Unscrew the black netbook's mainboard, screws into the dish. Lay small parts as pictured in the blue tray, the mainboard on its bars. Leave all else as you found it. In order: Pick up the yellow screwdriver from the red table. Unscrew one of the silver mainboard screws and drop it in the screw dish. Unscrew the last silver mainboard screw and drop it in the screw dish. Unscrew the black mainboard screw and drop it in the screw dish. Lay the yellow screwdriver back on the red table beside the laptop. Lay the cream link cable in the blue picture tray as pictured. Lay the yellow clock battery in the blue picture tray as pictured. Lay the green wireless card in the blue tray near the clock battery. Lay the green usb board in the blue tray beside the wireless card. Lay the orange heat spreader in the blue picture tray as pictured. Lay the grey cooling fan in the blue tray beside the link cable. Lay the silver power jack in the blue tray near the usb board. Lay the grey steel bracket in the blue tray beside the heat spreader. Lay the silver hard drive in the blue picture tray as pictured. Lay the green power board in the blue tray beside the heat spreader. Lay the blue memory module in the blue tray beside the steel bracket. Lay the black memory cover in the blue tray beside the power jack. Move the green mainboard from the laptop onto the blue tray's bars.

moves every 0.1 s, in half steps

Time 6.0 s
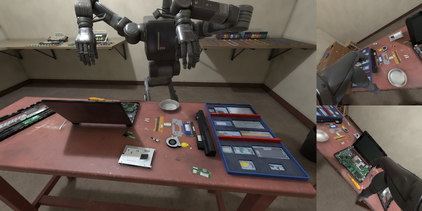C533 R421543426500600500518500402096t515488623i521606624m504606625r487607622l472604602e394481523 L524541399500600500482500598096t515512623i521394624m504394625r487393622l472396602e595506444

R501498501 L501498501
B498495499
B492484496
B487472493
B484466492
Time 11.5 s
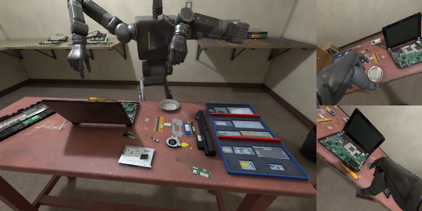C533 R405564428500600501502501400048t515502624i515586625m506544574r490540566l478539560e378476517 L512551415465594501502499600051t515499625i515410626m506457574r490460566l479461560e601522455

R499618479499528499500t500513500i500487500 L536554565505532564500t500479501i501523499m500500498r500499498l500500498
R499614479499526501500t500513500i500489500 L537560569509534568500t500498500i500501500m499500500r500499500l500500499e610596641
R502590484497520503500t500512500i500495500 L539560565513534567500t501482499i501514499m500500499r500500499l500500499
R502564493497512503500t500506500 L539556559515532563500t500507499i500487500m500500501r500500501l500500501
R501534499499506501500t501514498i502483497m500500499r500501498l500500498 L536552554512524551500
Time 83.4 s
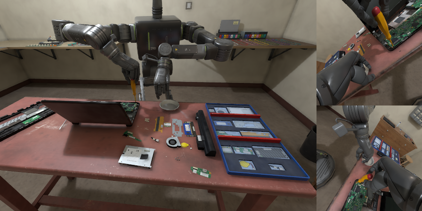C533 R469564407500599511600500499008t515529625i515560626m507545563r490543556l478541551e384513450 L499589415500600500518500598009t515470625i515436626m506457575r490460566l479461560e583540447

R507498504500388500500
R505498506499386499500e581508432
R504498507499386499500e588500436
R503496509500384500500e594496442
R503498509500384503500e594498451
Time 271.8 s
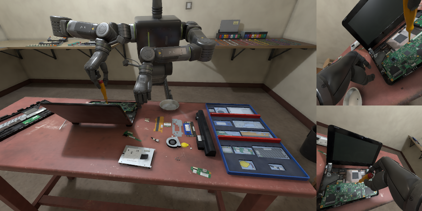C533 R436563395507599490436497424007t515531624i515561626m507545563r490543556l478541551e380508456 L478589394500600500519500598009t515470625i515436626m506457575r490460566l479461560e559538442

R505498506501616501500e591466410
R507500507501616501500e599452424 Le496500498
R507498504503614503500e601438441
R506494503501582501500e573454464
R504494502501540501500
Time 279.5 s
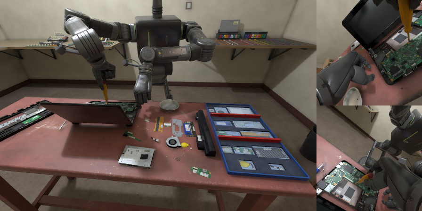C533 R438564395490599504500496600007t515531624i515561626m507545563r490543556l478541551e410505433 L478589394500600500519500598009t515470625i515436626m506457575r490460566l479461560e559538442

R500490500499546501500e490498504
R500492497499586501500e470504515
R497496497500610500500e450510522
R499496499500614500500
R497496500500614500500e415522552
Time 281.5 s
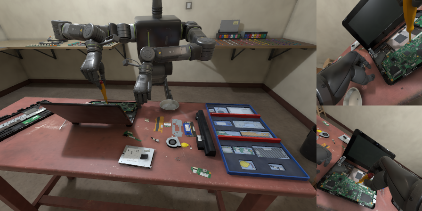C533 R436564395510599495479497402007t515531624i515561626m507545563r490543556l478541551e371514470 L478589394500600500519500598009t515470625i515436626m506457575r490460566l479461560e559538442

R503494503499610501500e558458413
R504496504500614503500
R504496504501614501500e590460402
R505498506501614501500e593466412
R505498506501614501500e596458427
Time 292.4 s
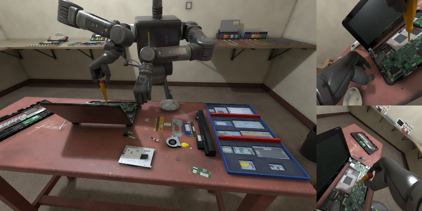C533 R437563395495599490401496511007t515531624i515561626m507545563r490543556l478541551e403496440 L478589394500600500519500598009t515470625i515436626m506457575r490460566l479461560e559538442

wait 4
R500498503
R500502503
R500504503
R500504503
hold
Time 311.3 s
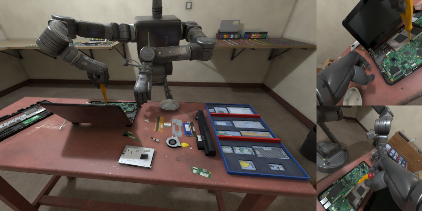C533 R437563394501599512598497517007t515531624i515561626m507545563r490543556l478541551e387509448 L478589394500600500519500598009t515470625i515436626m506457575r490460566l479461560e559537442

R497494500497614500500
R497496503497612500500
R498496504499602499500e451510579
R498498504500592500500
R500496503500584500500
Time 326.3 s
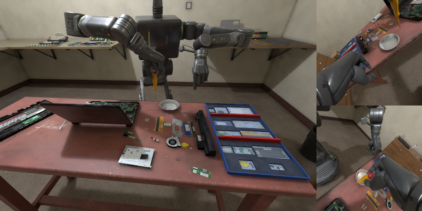C533 R495557404501599511597496523007t515530625i515561626m507545563r490543556l478541551e410507432 L547580423500600500519500598009t515470625i515436626m506457575r490460566l479461560e624530480

R478498526500578500500e419466554
R478500526500580500500e434458556
R479498525499578501500e450446555
R479498525500574500500e469438551
R479498522500572500500
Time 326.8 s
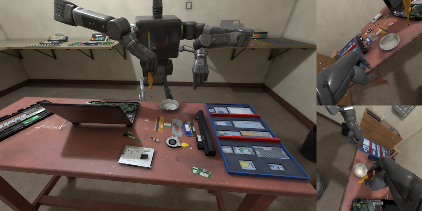C533 R489557409508599508590496457007t515530625i515561626m507545563r490543556l478541551e395495446 L547580423500600500519500598009t515470625i515436626m506457575r490460566l479461560e624530480

R477498516500570500500
R477498513500566500500e495462530
R476498509500568500500e487500512
R473498501500574500500e486526497
R471498492500578500500e500516489 L490496493
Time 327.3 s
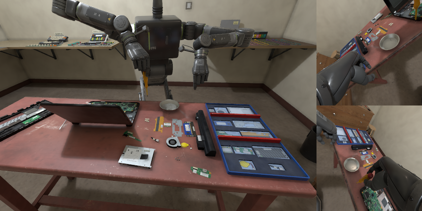C533 R483557411511599502549496413007t515530625i515561626m507545563r490543556l478541551e392489452 L547580423500600500519500598009t515470625i515436626m506457575r490460566l479461560e624530480

R472498488500578500500 L468490475
R475496485499580501500 L442488456
R475498482499580501500 L417498438
R477500481501580501500e563468471 L403508426
R479500481501580501500e570468470 L398512420
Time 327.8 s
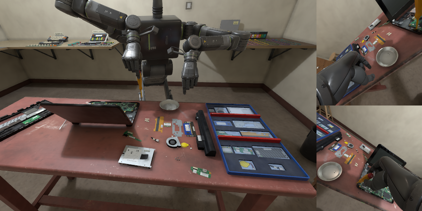C533 R476557406509599495481497402007t515530625i515561626m507545563r490543556l478541551e401485447 L529580408500600501519499598009t515470625i515436626m506457575r490460566l479461560e611532463

R481498480500578500500e570472473 L399514422
R484496480500578500500 L402514425
R482496478501580501500 L410520433
R482498478501578501500 L436532453
R482500478501578501500e562500475 L464538473
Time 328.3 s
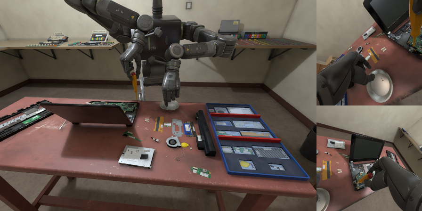C533 R471557400504600491423497437007t515530625i515561626m507545563r490543556l478541551e417481440 L508587392501600501519499598009t515470625i515436626m506457575r490460566l479461560e587536448

R485498478500578500500 L488524490
R485498478499578501500e556504481
R485500478500578500500e552508482
R484504480500572500500e543514482
R486516483500558500500
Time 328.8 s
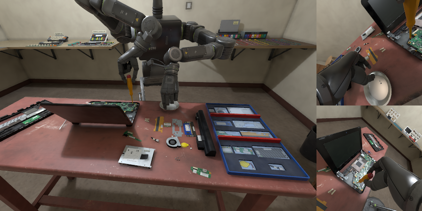C533 R467558394497600491400497498007t515530625i515561626m507545563r490543556l478541551e430483435 L507589391500600500519500598009t515470625i515436626m506457575r490460566l479461560e585538447

R489522488501538501500
R495516494501518501500
hold
hold
hold
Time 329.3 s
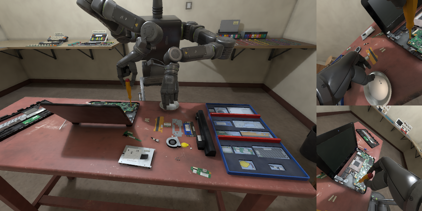C533 R466561393496600492401496510007t515530625i515561626m507545563r490543556l478541551e432486433 L507589391500600500519500598009t515470625i515436626m506457575r490460566l479461560e585538447

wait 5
R503496503
hold
hold
hold
R500504503499500499500
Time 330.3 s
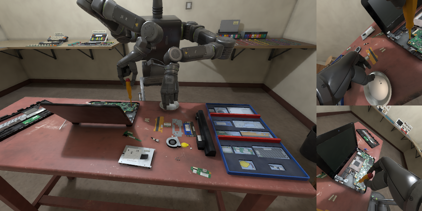C533 R466561393496600492401497510007t515530625i515561626m507545563r490543556l478541551e433486433 L507589391500600500519500598009t515470625i515436626m506457575r490460566l479461560e585538447

R500510503496500498500
R500512503
R500510503497500500500
hold
hold
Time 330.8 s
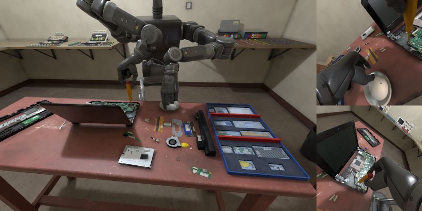C533 R466564393496599489401498510007t515530625i515561626m507545563r490543556l478541551e432487432 L507589391500600500519500598009t515470625i515436626m506457575r490460566l479461560e585538447

R501498501
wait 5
R498498504
R498502504
R500506503
hold
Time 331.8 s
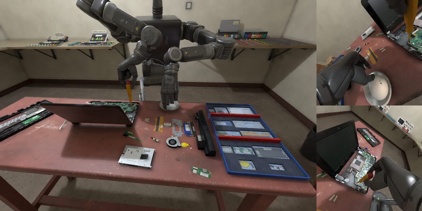C533 R466565393496599489401498510007t515530624i515561626m507545563r490543556l478541551e432488432 L507589391500600500519500598009t515470625i515436626m506457575r490460566l479461560e585538447

hold
R500502503 L501498501
hold
hold
hold
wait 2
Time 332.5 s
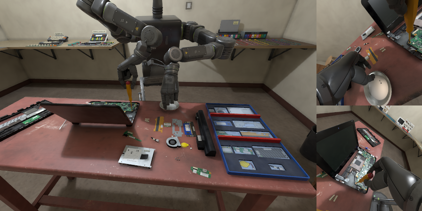C533 R466565393496599489401498510007t515530624i515561626m507545563r490543556l478541551e432488432 L507589391500600500519500598009t515470625i515436626m506457575r490460566l479461560e585538447

hold
hold
hold
hold
hold
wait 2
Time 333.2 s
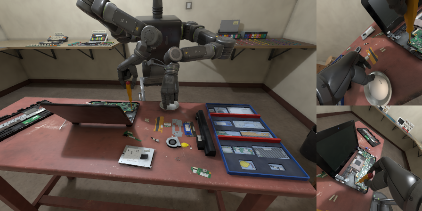C533 R466565393496599489401498510007t515530624i515561626m507545563r490543556l478541551e432488432 L507589391500600500519500598009t515470625i515436626m506457575r490460566l479461560e585538447

hold
hold
hold
hold
hold
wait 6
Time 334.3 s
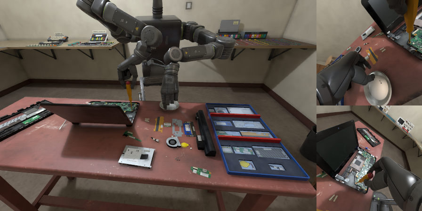C533 R466565393496599489401498510007t515530624i515561626m507545563r490543556l478541551e432488432 L507589391500600500519500598009t515470625i515436626m506457575r490460566l479461560e585538447

R497502500500456500500
R494502500500412500500e450478522
R493502501501388499500e418492527
R494502500501384499500e399512529
R496502498500384500500e379540531
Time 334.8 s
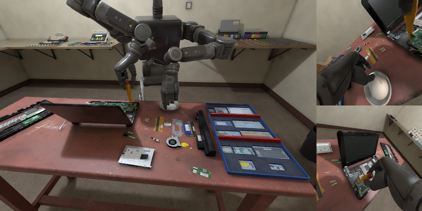C533 R465565392504599490417498445007t517530625i515561626m507545563r490543556l478541551e417486437 L507589391500600500519500598009t515470625i515436626m506457575r490460566l479461560e585538447

R497502497500384500500
R497502497500384500500
R500502497499386499500
R501502499499394499500e416540554
R501502499499404499500
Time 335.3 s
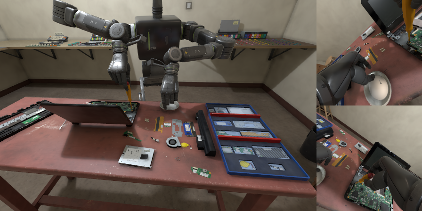C533 R465565391511599498500499400007t516531625i515561626m507545563r490543556l478541551e390497449 L507589391500600500519500598009t515470625i515436626m506457575r490460566l479461560e585538448

R501502499500414500500e462522530
R501504499500420500500
R503502497499424499500e481534506
R503502497499428499500t499510497e485554495
R504502499499426499500e495568486
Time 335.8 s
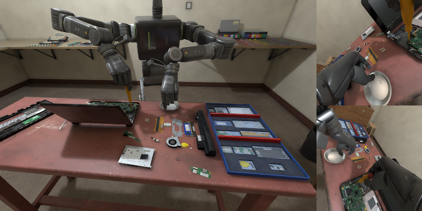C533 R466565391509599505563498423007t515531624i515561626m507545563r490543556l478541551e384504453 L507589391500600500519500598009t515470625i515436626m506457575r490460566l479461560e585538448

R504502502500424500500e502568479
R504502502500418500500e517568468
R506502503501408499500
R506502503501396499500
R508502503501388499500
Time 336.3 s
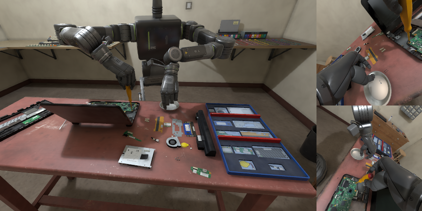C533 R466565391503599510599498487007t514531624i515561626m507545563r490543556l478541551e390518444 L507589391500600500519500598009t515470625i515436626m506457575r490460566l479461560e585537448

R508502506500384500500
R507502507500384500500e603506434
R505502509500384500500e611492437
R504502507501384501500e612490450
R503500509501386501500e606492461
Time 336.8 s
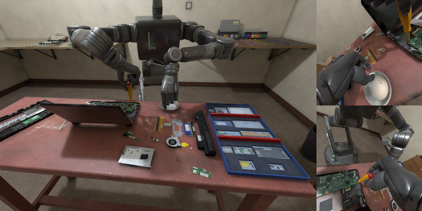C533 R467565391494599508564498577007t514531624i515561626m507545563r490543556l478541551e414519429 L507589391500600500519500598009t515470625i515436626m506457575r490460566l479461560e585538447

R503502509501394501500e590480473
R501502507500402500500e578448484 Le499494499
R500500506501428501500e558446495
hold
R498500504501490501500
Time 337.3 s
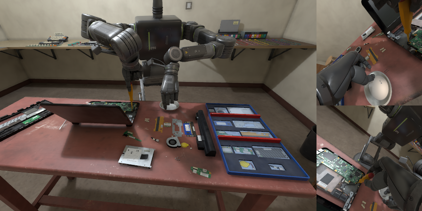C533 R467565392489599503501497600007t514531624i515561626m507545563r490543556l478541551e430510425 L507589391500600500519500598009t515470625i515436626m506457575r490460566l479461560e585537447

hold
Rt502509497
hold
R501496501
R501492501
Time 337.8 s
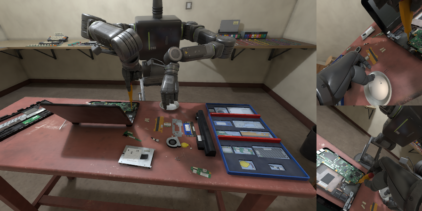C533 R467565392489599503500497600007t515530624i515561626m507545563r490543556l478541551e430510425 L507589391500600500519500598009t515470625i515436626m506457575r490460566l479461560e585537447

R501490501497510500500
R501492501497548500500e477496505
R499496499500588500500e450502511
R497498497500610500500
R497500497500616500500e407502530
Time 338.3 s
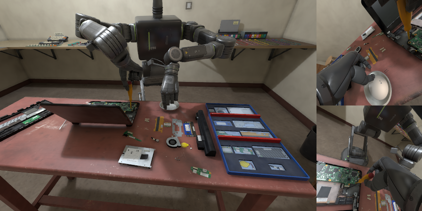C533 R467564392491599507549498587007t515530624i515561626m507545563r490543556l478541551e421510428 L507589391500600500519500598009t515470625i515436626m506457575r490460566l479461560e585537447

R497496497500614500500
R497496497499616499500e398486552
R497496500499616499500
R496496501499614499500e407478568
R496496501499612499500
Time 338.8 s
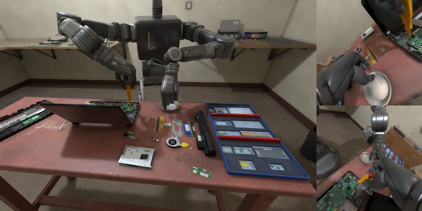C533 R466564391501599511600499506007t515530624i515561626m507545563r490543556l478541551e396506441 L507589391500600500519500598009t515470625i515436626m506457575r490460566l479461560e585537447

R496498501499610499500e443458565
R497498503499594499500
R498496504500580500500
R500496503500572500500e512426527
R500496506500566500500e526422519
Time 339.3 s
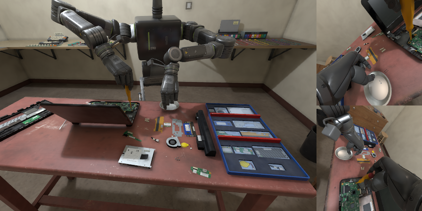C533 R466564391508599507574498433007t515530624i515561626m507545563r490543556l478541551e389493453 L507589391500600500519500598009t515470625i515436626m506457575r490460566l479461560e585537447

R500496506500560500500e521446513
R500498506500554500500e513476505
R497500503500554500500e506496497
R500496503500562500500e500514489
R501496504500576500500e502530476
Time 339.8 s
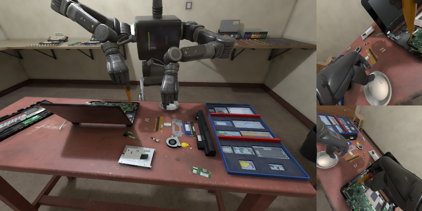C533 R465564391511599502532499405007t515530624i515561626m507545563r490543556l478541551e391486455 L507589391500600500519500598009t515470625i515436626m506457575r490460566l479461560e585536447

R501496504499586501500e513540461
R500496503499596501500e533544444
R501496504499606501500e557526435
R503498509500612500500
R505498509500616500500
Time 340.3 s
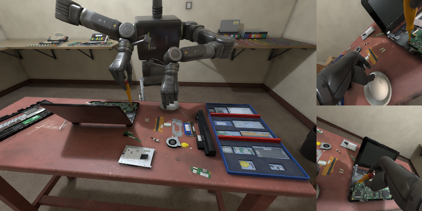C533 R465564392509599493449498414007t515530624i515561626m507545563r490543556l478541551e402493442 L507589391500600500519500598009t515470625i515436626m506457575r490460566l479461560e585536447

R505498509501616501500e609488447
R507500507501616501500e608488457
R508498506501614501500e599496465
R508498506501608501500t502510498e589498475
R505496506501574501500e563492488
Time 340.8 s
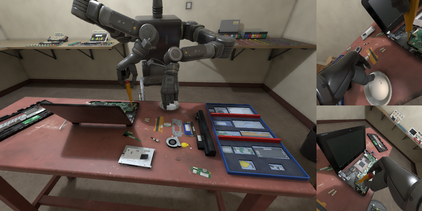C533 R466564393498599489400498497007t515530624i515561626m507545563r490543556l478541551e426491431 L507589391500600500519500598009t515470625i515436626m506457575r490460566l479461560e585536447

R503498503500532500500
hold
hold
hold
hold
hold
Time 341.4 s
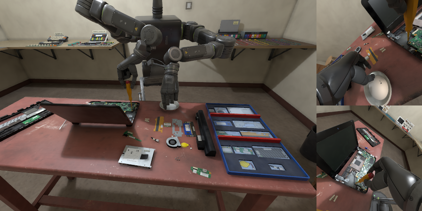C533 R466564393497599490401498511007t515530624i515561626m507545563r490543556l478541551e430491431 L507589391500600500519500598009t515470625i515436626m506457575r490460566l479461560e585537447

hold
hold
R498498504
R498498507
hold
R500496503
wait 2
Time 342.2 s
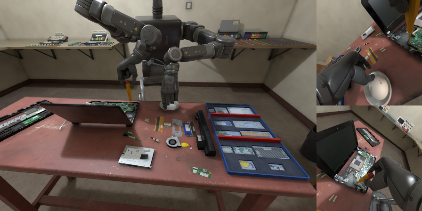C533 R465564393497599490401498510007t515530624i515561626m507545563r490543556l478541551e429491431 L507589391500600500519500598009t515470625i515436626m506457575r490460566l479461560e585537447

hold
R500498503
R498498504
R498502504
R500504503
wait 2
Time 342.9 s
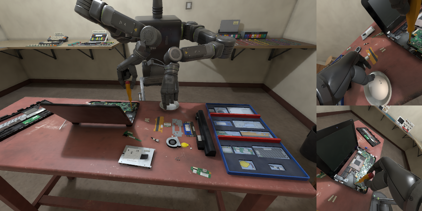C533 R465565394497599489401498511007t515531624i515561626m507545563r490543556l478541551e429491431 L507589391500600500519500598009t515470625i515436626m506457575r490460566l479461560e585537447

hold
hold
hold
hold
hold
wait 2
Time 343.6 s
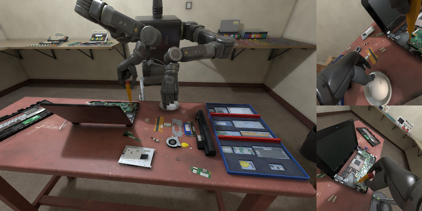C533 R465565394497599490401498511007t515531624i515561626m507545563r490543556l478541551e429491431 L507589391500600500519500598009t515470625i515436626m506457575r490460566l479461560e585537447

R501500501
hold
hold
R499500501
hold
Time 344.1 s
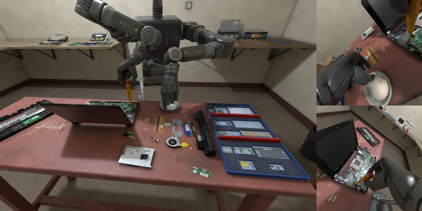C533 R465565394497599489401498511007t515531624i515561626m507545563r490543556l478541551e429491431 L507589391500600500519500598009t515470625i515436626m506457575r490460566l479461560e585537447

hold
hold
hold
hold
hold
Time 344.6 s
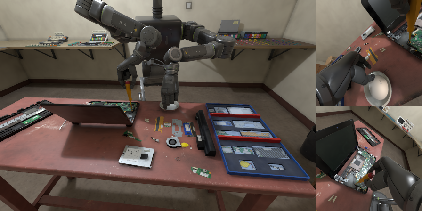C533 R465565394497599489401498510007t515531624i515561626m507545563r490543556l478541551e429491431 L507589391500600500519500598009t515470625i515436626m506457575r490460566l479461560e585537447

hold
hold
hold
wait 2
R497500500500456500500
R494500497500412500500
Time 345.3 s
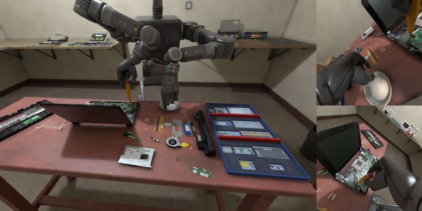C533 R465565393499599489400498492007t515531624i515561626m507545563r490543556l478541551e427491432 L507589391500600500519500598009t515470625i515436626m506457575r490460566l479461560e585537447

R494500497500388500500e423482531
R494500497500384500500
R497502494500384500500
R499502493500386500500e388534544
R500500494500386500500
